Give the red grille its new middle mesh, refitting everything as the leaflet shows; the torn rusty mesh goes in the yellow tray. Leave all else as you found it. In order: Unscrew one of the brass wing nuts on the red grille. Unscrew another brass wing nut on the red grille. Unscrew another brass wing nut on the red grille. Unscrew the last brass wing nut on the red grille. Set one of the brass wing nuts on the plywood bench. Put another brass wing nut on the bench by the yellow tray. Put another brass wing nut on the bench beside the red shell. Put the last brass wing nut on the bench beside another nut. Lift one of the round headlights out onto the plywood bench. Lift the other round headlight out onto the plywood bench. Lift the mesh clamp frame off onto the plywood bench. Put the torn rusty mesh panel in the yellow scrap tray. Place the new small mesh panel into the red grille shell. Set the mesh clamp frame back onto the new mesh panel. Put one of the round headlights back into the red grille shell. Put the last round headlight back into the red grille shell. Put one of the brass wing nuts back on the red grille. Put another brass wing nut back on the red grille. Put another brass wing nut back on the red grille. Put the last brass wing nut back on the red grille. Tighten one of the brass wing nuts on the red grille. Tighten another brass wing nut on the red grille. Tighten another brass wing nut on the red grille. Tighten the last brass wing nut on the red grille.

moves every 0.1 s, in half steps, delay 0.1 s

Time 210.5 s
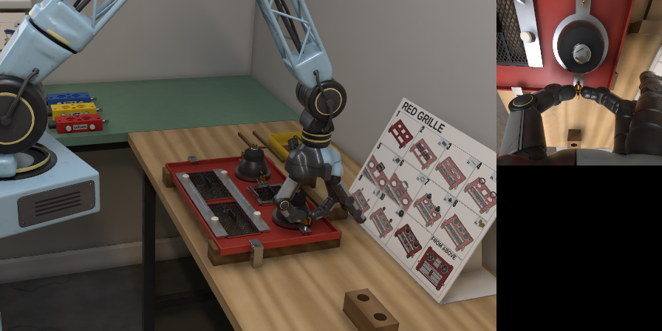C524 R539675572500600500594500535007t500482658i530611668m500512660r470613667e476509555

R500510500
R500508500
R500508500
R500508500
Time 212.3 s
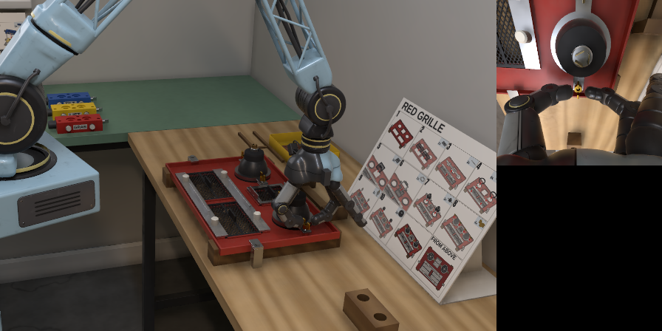C524 R539678572500600500594500535019t500477658i530623659m500520660r470618663e477511555

hold
R500488500r500502498
R498466500
R492452498500502500500t500497500m500504500
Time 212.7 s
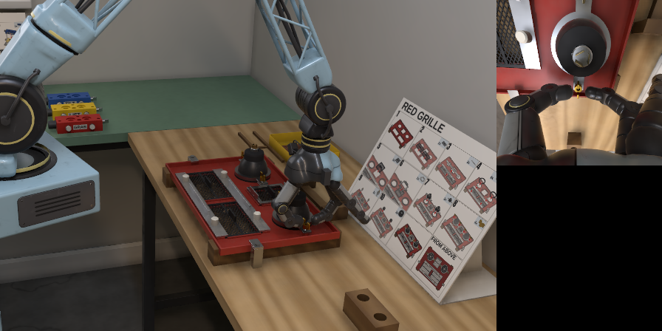C524 R539677572500600500594500535020t500477658i530624657m500520660r470623659e477511555

R482450498500508500500t500493500m500507500
R469460500500516502500t500490501m500510500
R455474499499524506500t500488502m500511500
R447488500499530506500t500488505m500511505
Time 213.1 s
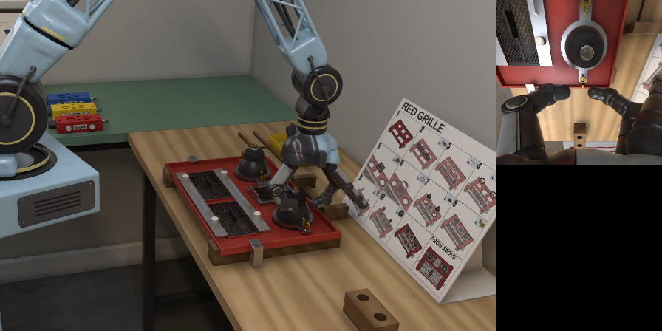C524 R535667571500600500596500529031t500472658i530624657m500526660r470623659e468504554

R443492499499532506500t500488510m500512510
R447494498499528506500t500489513m500510514
R460494498499522504500t500490513m500511513
R473498501500514502500t500499500m500499499
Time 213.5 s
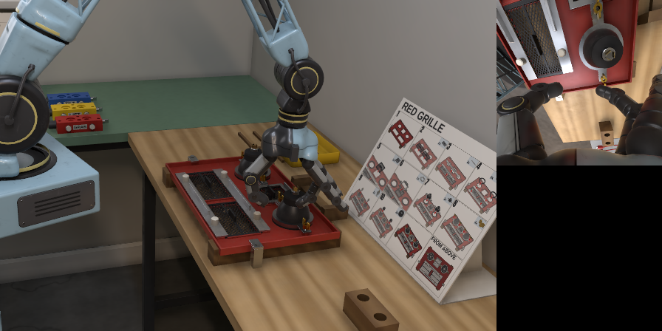C524 R523665571496600500600504507061t500457667i530624657m500542670r470623659e462500555

Rt500498501m500499500
R498500500t500497503m500502503
Rt500493504m500509506
Rt500492502m500510503
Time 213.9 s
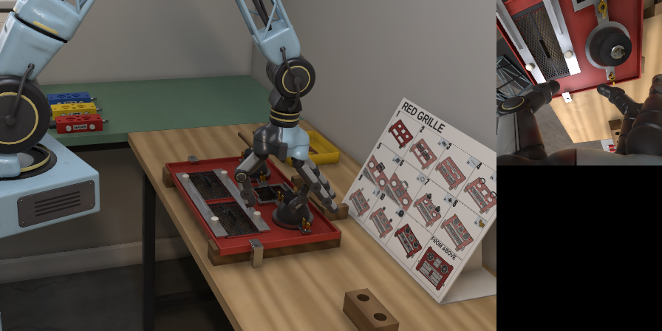C524 R520664571495600500600505500070t500451674i530624657m500545675r470623659e460499556

Rt500491501m500510501
Rt500489500m500511500
Rt500488500m500511500
Rm500508500
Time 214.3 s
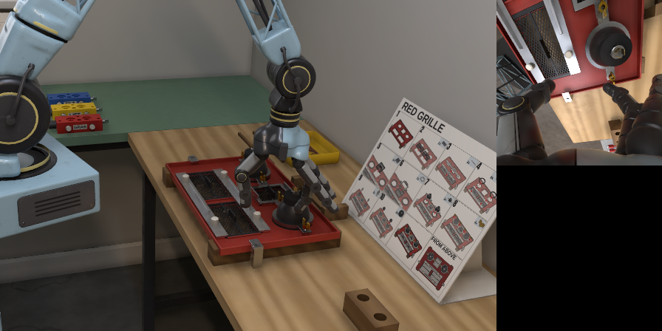C524 R520664570495600500600505500092t500442676i530624657m500557678r470623659e460499556

hold
hold
hold
hold
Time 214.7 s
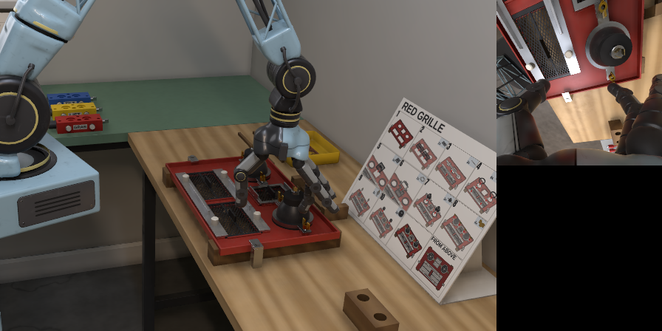C524 R520664571495600500600505501108t500433676i530624657m500565678r470623659e460499556

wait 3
R524504505
R546512507
R538528505
R518536504
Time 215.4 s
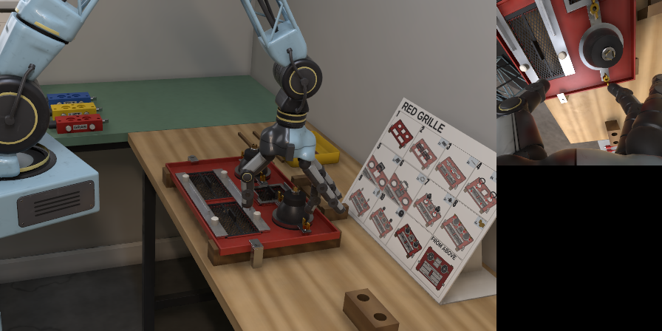C524 R524666572495600500600505501109t500433676i530624657m500565678r470623659e463501557

R504534501502500500500
R502526500
R500514500
hold
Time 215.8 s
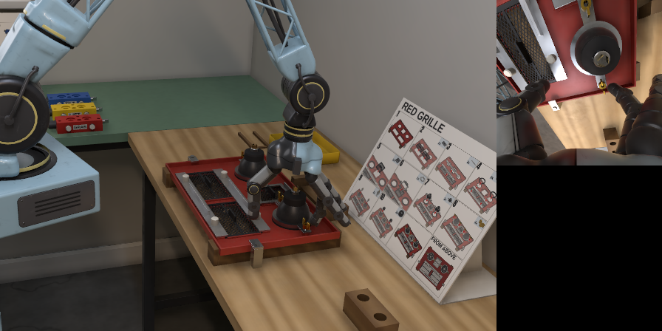C524 R527673572494600500600506501109t500433676i530624657m500565678r470623659e470506558

hold
hold
R488500487
R474500476
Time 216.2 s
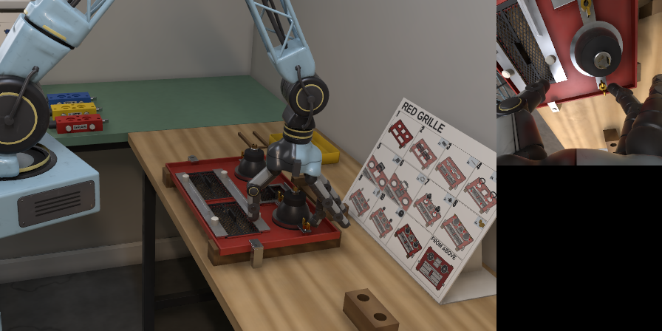C524 R527673572495600500600505501109t500433676i530624657m500565678r470623659e470506558

R473500474
R476502479
R476502489m500494501
R478500498m500493501
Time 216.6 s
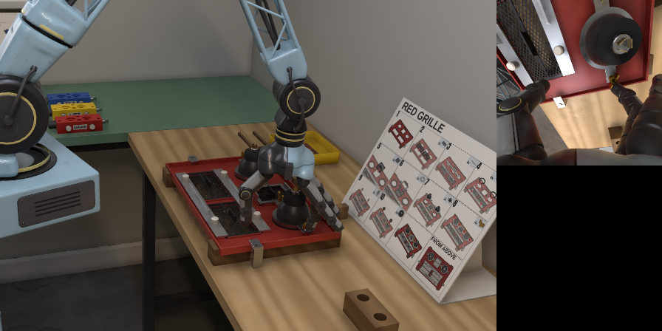C524 R522673567495600501600505501114t500433676i530624657m500570678r470623659e468504555

R482500509
R488500518m500493500
R495500525m500494500
R502500529m500494500
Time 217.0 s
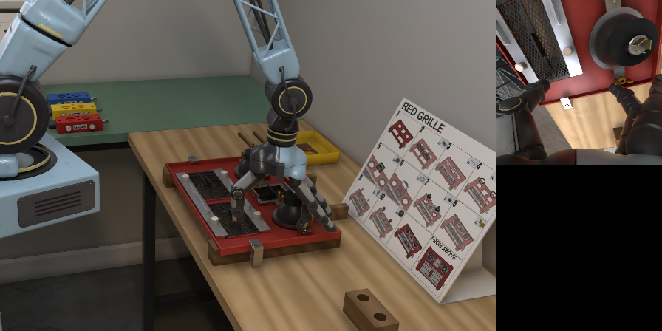C524 R518673568495600500600505500110t500433676i530624657m500567678r470623659e466503556

R511500529
R519500528m500499500e509508508
R522500521m500503500e511510504
R524502511500498500500m500505500e511510504
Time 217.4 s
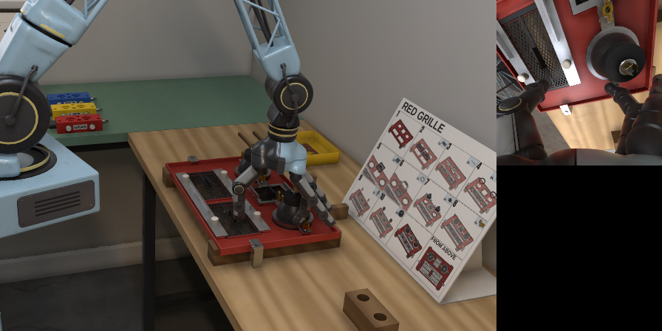C524 R520673574495600500600505500102t500433676i530624657m500558678r470623659e467504559

R522502500m500507500e512508500
R518500491m500508500e509506494
R514500482m500509500e506502489
R507500475m500509499e505500485
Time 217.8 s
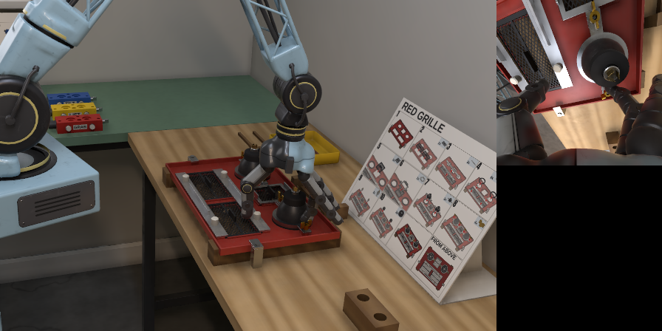C524 R524673575495600500600505501104t500433676i530624657m500560679r470623659e469505559

R498500469m500508499
R491502465m500505499
R484502470
R478500477m500497500
